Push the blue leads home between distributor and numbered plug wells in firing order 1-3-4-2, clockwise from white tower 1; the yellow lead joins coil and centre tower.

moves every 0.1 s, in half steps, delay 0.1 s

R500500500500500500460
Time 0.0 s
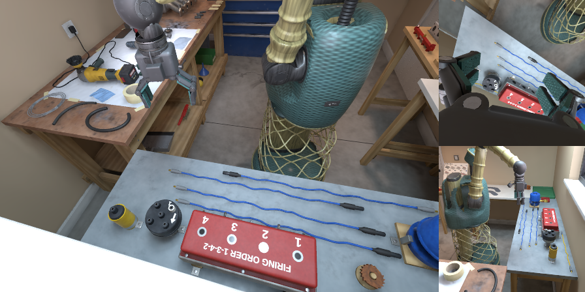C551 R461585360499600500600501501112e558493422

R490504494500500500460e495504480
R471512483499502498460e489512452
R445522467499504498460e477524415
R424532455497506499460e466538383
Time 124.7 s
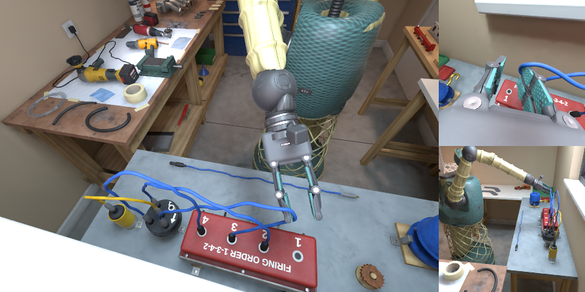C551 R531590285512549414405530503035e512511444

R489472562489514510500e455496561
R494474572488516511500e459492565
R497476578488518513500e467490564
R495476579490518512500e480486562
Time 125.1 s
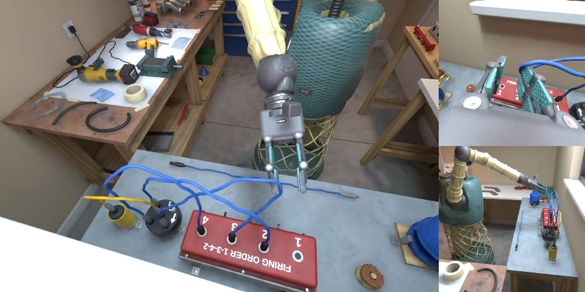C551 R527587297499544410404524513034e504509455

R497478566492514511500e492486551
R505480549491510509500e501488538
R508482529e503492523
R510480515496500504500e501496515
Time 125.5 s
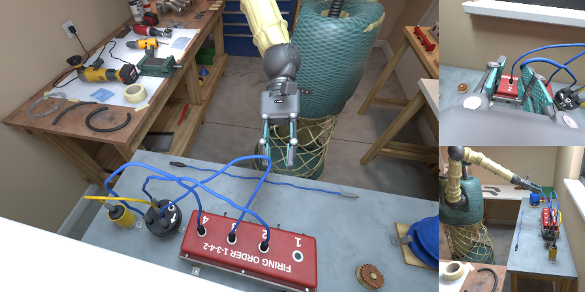C551 R525587310486540409405519523034e502507464

R507480510e498498510
Re498498510
hold
hold
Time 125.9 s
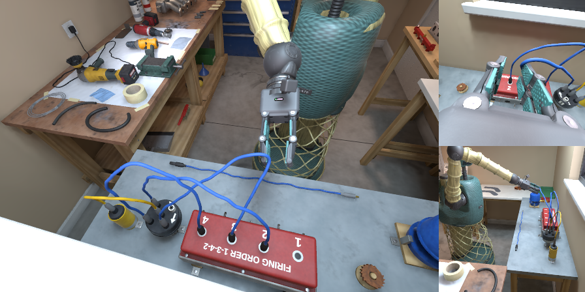C551 R525586311486540409405519523034e502507465

R508482507498506501496
R507484505498514496500
R509484500501522493500
R507486496504528489500
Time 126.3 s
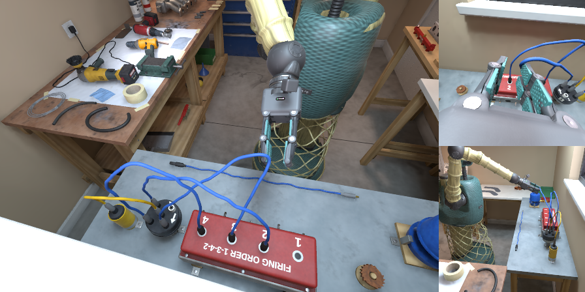C551 R524586310481541411407522530030e506505465

R507486496504530489500e558484482
R505488497504532489500e526498480
R500490496504532487500e504506478
R503490496506532486500e496510475
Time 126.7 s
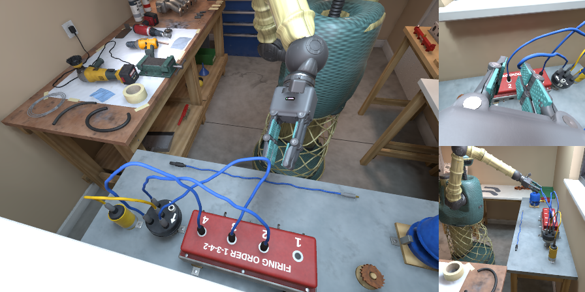C551 R525585309466547419419529551030e517502460

R509482500506532486500e510504479
R513478504506532486500
R515476508506530486500
R514476506506530486500
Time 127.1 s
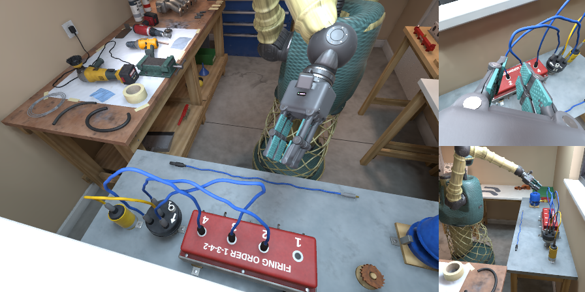C551 R527581309454556431437535570030e519503456

R511478504506532486500
R509482504506530486500
R508486503505524488500
R505490502504518491500
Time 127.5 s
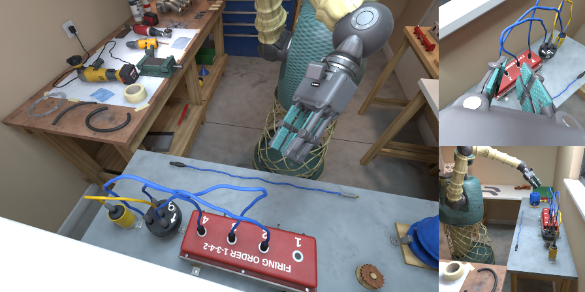C551 R529577311446565446460537584030e525503451

R503494501502510495500
hold
hold
hold
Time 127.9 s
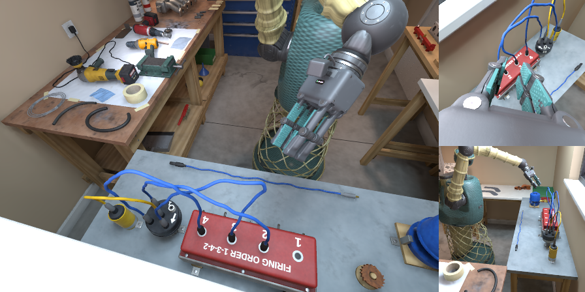C551 R530576311446567449465538586030e525504450

hold
hold
R518512504503498496510
R540528509506494490500
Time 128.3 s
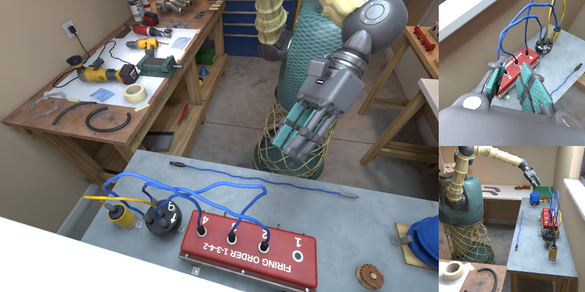C551 R530577311446567449465537586030e525504450

R567546513511492486500
R584556516513492482500
R592562519514492479500
R593564520514494479500
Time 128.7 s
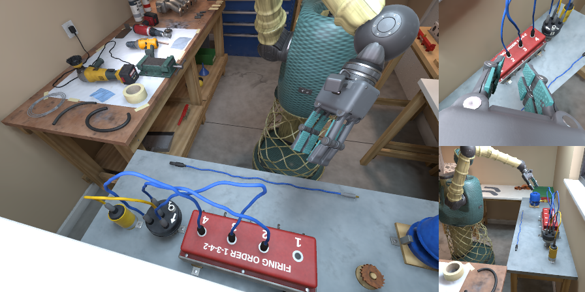C551 R545587314457576452464534587040e524505447

R591564521517498480500
R590562519517500480500
R591562517517504480500
R590564519518508482500
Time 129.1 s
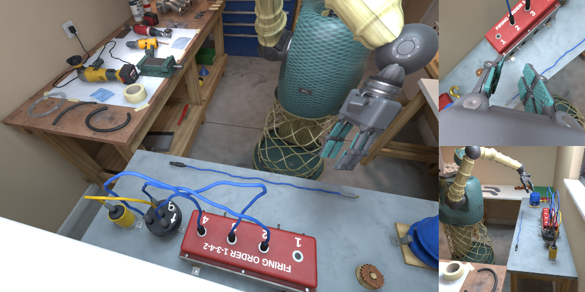C551 R565601318469587461468529590040e524509439

R593564520518512482500
R593564520518516482500
R588564519517520480500
R582566517517524480500
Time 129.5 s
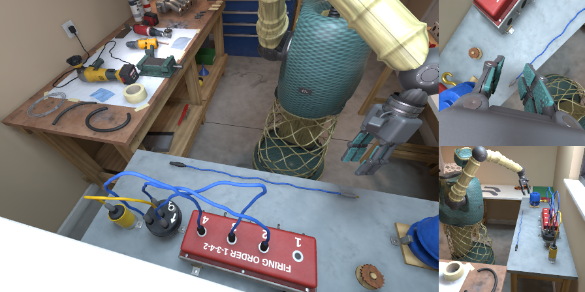C551 R585615322478594476481520596040e531514428

R575572516517528480500
R566576511515528481500
R558584504512526483500
R550594502511524486500
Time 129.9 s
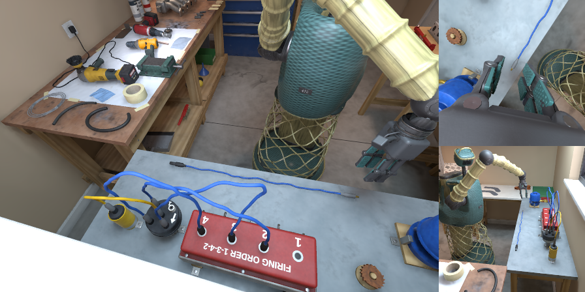C551 R601631325488599490503510599040e537522416

R542602499509522487500
R531602495507522487500e517548449
R521584496505518488500e512542461
R514558497504512491500
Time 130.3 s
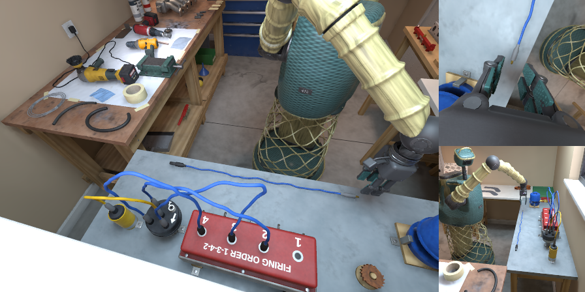C551 R609653325496600498521502598040e542532404

R505528497
R502508499499502498500
hold
hold
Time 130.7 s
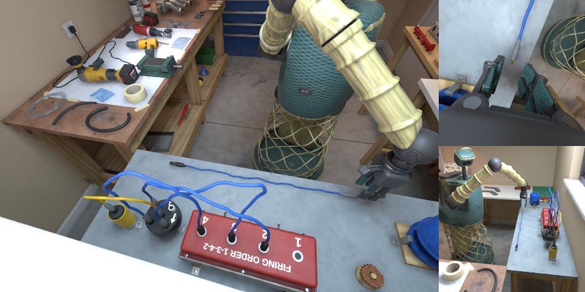C551 R611659324500600500525500597040e542537400

hold
hold
R487508502
R474520506
R460532509500498500500
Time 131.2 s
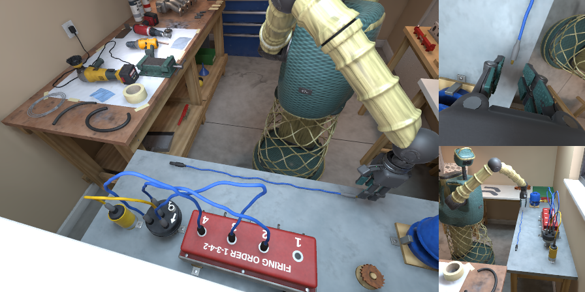C551 R610660324499600499525501597040e542537400

R454538510
R462542510
R477540507
R490532503
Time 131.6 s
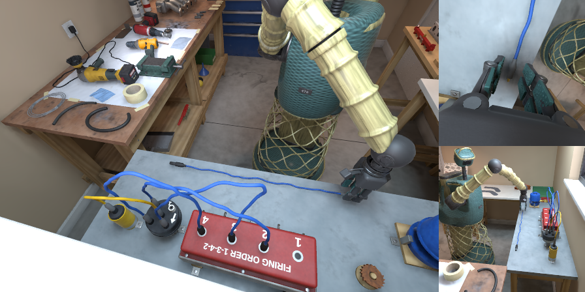C551 R601669327500600499524501597040e536540399

R497520499
hold
R500502500
R500500500500498500460
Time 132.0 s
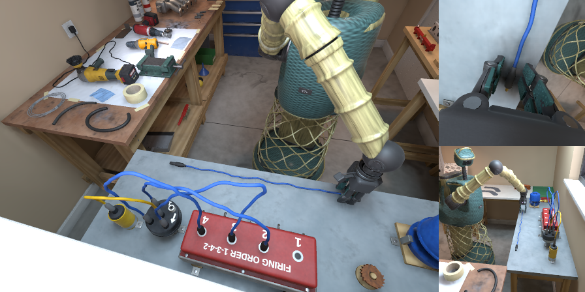C551 R600672327500600499524501597040e537541398

hold
R500500500500500500500
hold
hold
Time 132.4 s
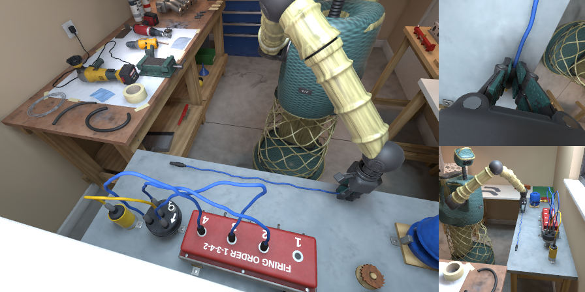C551 R600673326500600499523501597013e536541398

hold
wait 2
R500476500498496501500
R498454501497492504500
R492436506496484506500
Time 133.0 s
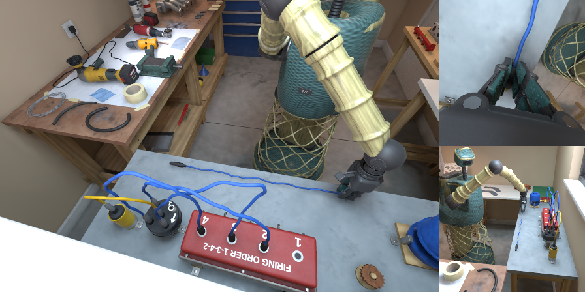C551 R600669326499600499521502598013e536540399

R486432507494474510500
R479436511493470513500
R477440512493468513500
R475442513491468513500
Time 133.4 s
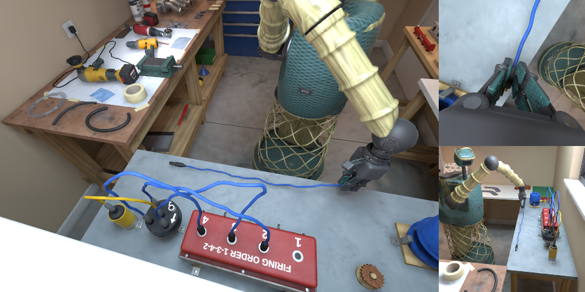C551 R596655328492599493502507600013e535532406

R473444513490468512500
R471444513488468513500
R467448514488468513500
R461452515488468513500
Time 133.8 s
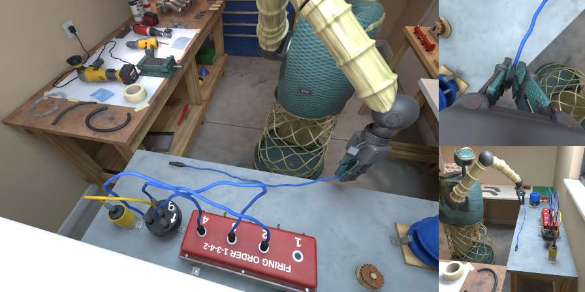C551 R590643331486597482477514596013e531523416

R456458515488468511500
R454466516488468511500
R451472518488468511500e465472556
R448476517485468510500
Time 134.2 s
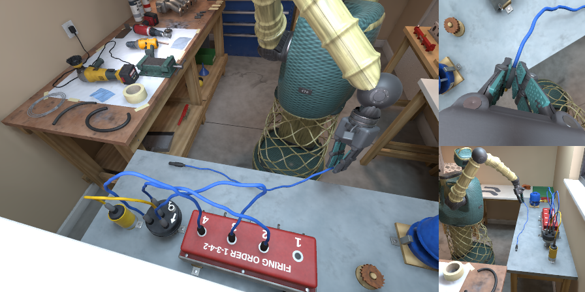C551 R580635335484594469453520586013e524516428

R445480519485470510500
R437486521484470508500
R430490522482470509500
R427492523482470509500
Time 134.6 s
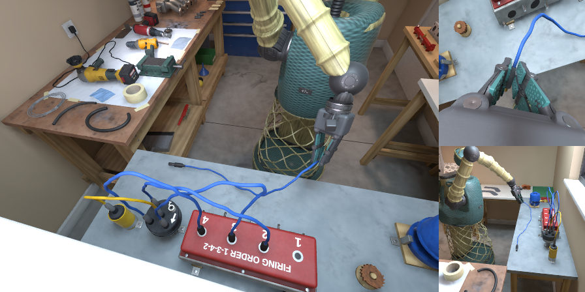C551 R567631339487588455433525569013e514512441

R422494523482470509500
R416496524479472508500
R410496525479474506500
R405496525478474509500
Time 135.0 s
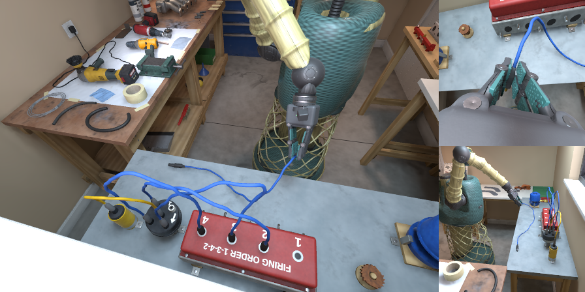C551 R549630344493580440418530548013e501511456

R403496522476476510500
R401496521475478508500
R398496520475482508500
R396498516475486508500
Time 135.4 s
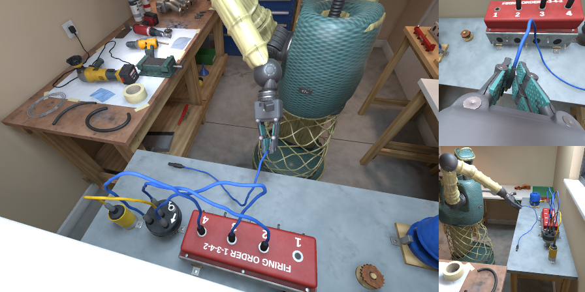C551 R528629349501567426409531527013e477520474

R396496512475488508500
R396498512475492508500
R394498513473494509500
R394498508474498511500
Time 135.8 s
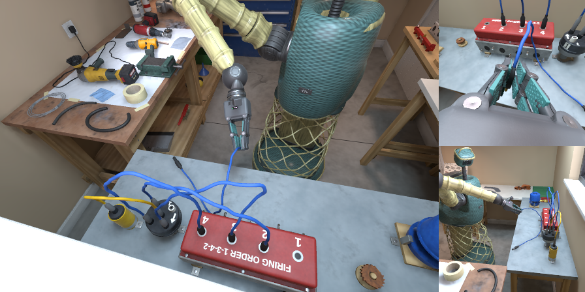C551 R505628353503553415405529514013e453542494

R394496502472502512500
R399496490471508514500
R402498480471510514500
R408498459472512516500
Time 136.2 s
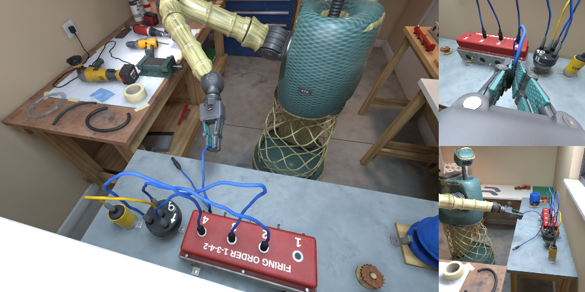C551 R479628351496533406403521511013e436573511

R418498438475514517500e474568466
R437498420478516518500e483540430
R455498406479518517500
R463498400480520519500
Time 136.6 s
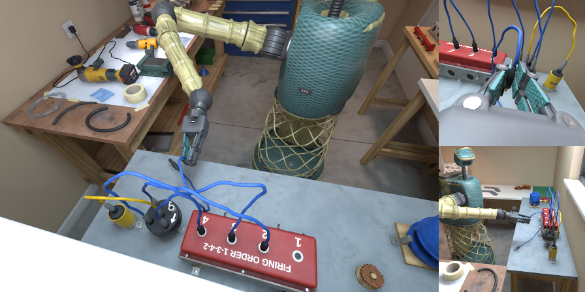C551 R465628338484517403402512518013e433582504

R468500400483520520500
R470504401485518519500
R474506408488516515500
R483506430494510510500
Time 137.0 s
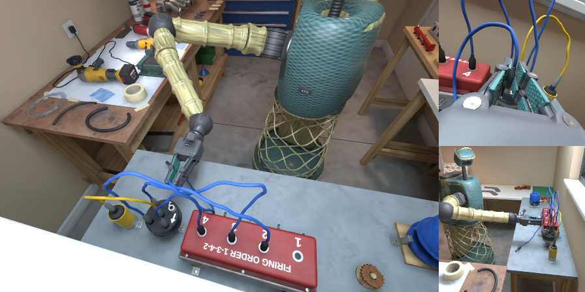C551 R456628318470503405405501530013e433586481

R493504454
R500498478
hold
hold
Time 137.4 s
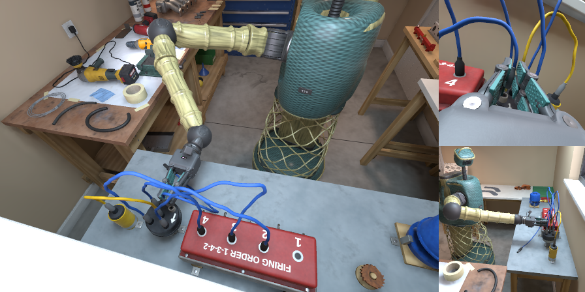C551 R454629309467500406406498533013e435587470

hold
hold
hold
hold
